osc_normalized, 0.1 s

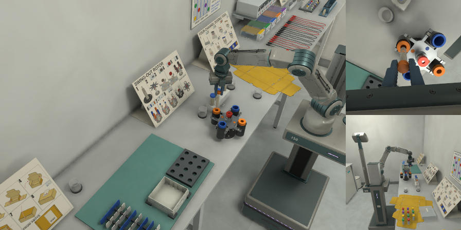R 285 -487 1055, -1 -1 -100, -64 76 0, 20. Base. Camera 1440 39 2083, -59 -42 -69, -57 82 -1

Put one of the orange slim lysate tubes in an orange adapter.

[-0.001, 0.003, -0.032, 0.000, 0.000, 0.000, 0.70, 0.000, 0.000, 0.000]
